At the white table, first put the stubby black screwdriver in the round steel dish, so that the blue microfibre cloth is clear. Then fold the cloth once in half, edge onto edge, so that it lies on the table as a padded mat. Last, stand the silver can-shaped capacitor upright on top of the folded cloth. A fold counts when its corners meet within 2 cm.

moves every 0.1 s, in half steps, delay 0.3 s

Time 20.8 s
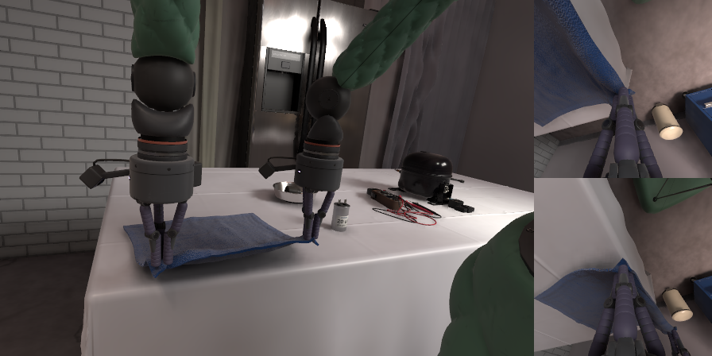C513 R528554387499600500549501413005e587427373 L469554352500600500549501413005e492418310

R455466586 L454464588
R449482599 L446480599
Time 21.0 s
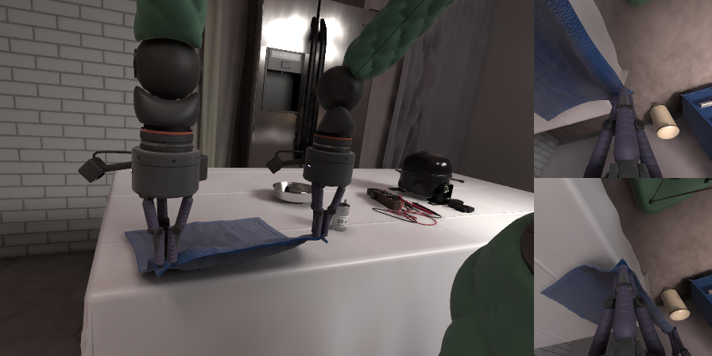C513 R529548385499600500549501413005e589424372 L470548351500600500549500413005e494414308

R448494600 L444494602
R448506600 L445506604
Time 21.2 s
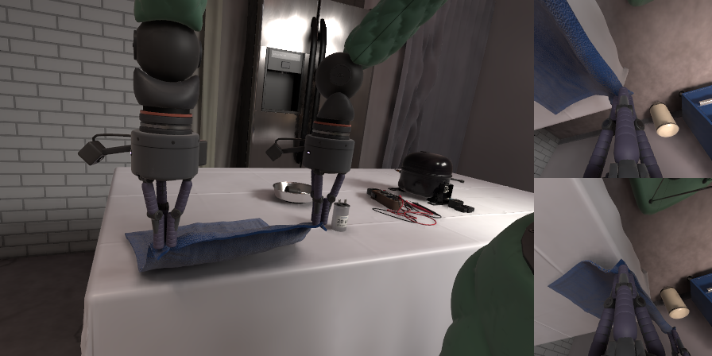C513 R526545389499600500549500413005e588425374 L468545355500600500549500413005e494414311

R450522597 L448522600
R451538595 L450538597
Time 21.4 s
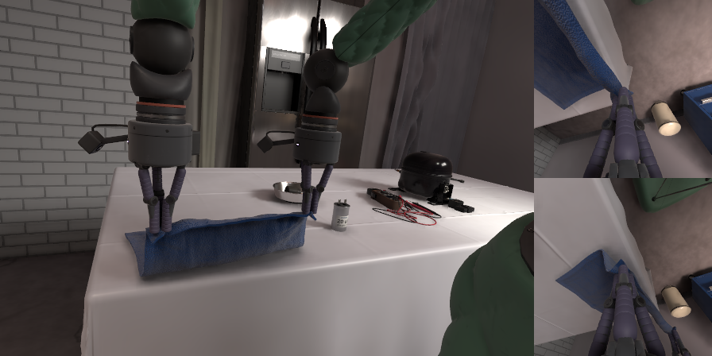C513 R521544399499600499549500413005e586428377 L462544365500600500549499413005e492417315

R455554591503498500500 L453554589
R458566583 L456566582
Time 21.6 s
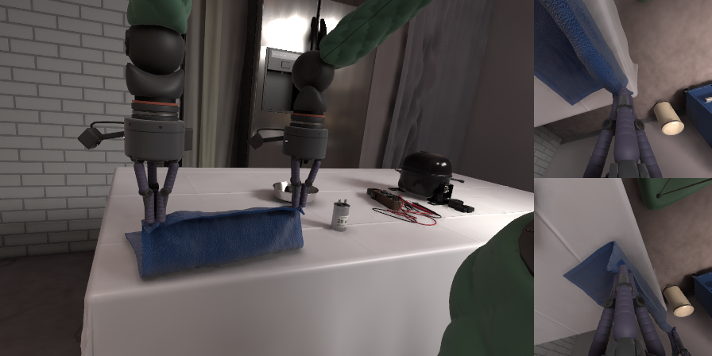C513 R517546407500600499549500413005e584434380 L458546372501600500549499413005e490422320

R462570574 L458568576
R467568567 L464566568
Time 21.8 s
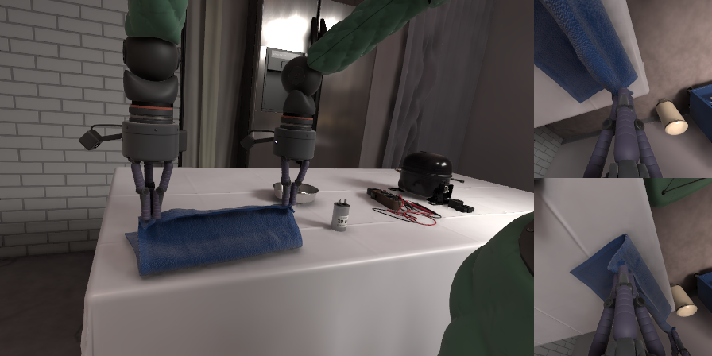C513 R513549414500600499549499413005e580441383 L454550380501600499549499413005e488428326

R473556555 L470556555
R480544542 L478542544
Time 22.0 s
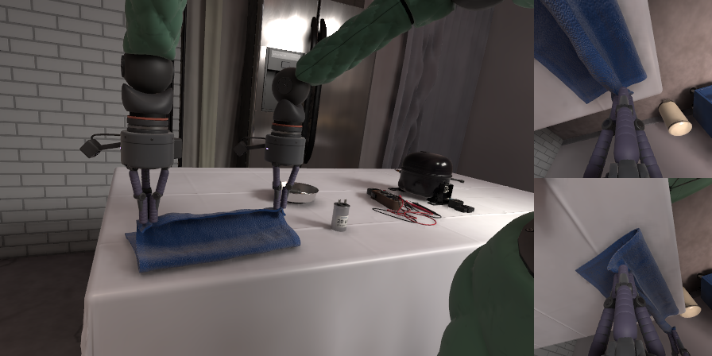C513 R509555420500600500549500413005e577450385 L450555386501600499549499413005e486435331

R489526526 L487524525
L495510514
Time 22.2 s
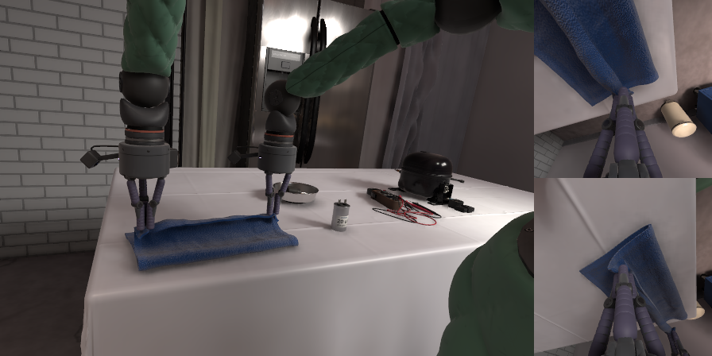C513 R507559424500600500550500413005e574458387 L448559390501600499549499413005e484441335

hold
hold
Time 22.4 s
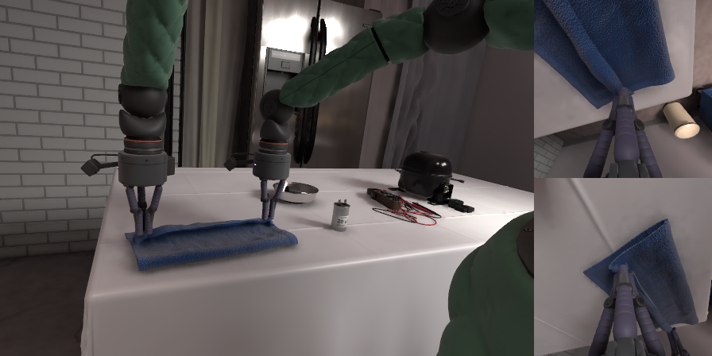C513 R505563427500600500550500413005e573463387 L446563393501600500549499413005e484445338

hold
R501500506 L497498508
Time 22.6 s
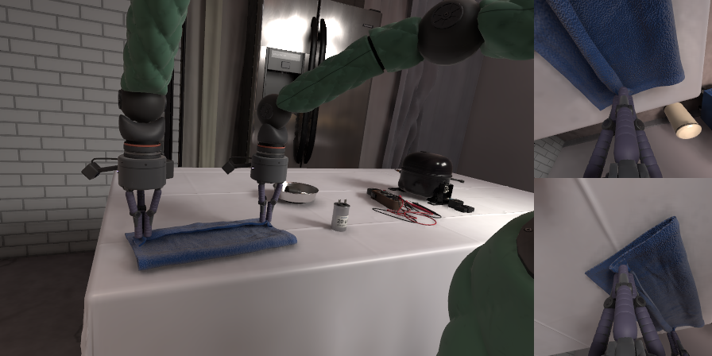C513 R505564428500600500550500413005e573464387 L446564394500600500549500413005e484446338

R496500512498502499500 L493500513
R496502516 L492502519
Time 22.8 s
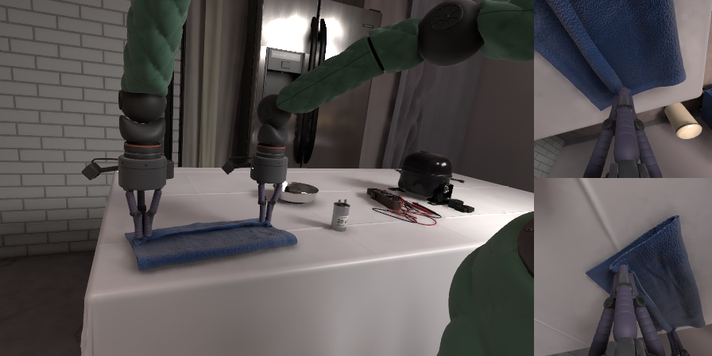C513 R505564429500600500550500413005e573465387 L446564394500600500549500413005e484446338

R494502518 L490504520
R496502516 L490502520
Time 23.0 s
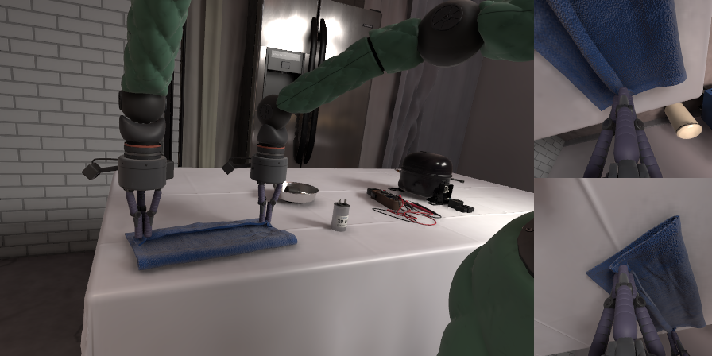C513 R504564429500600500549500413005e573466387 L445564395500600500549500413005e484447339

R497502515502500501524 L493500517499500502525
R497498510 L495498511
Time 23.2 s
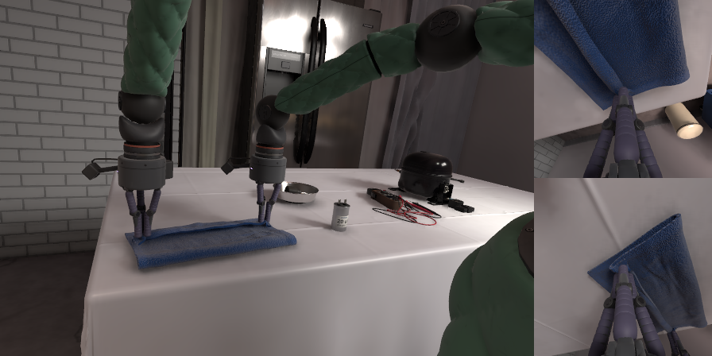C513 R503565431500600499549499413005e572469387 L445565397500600500549500413005e484449340

L496494505
R502492501 L499492502
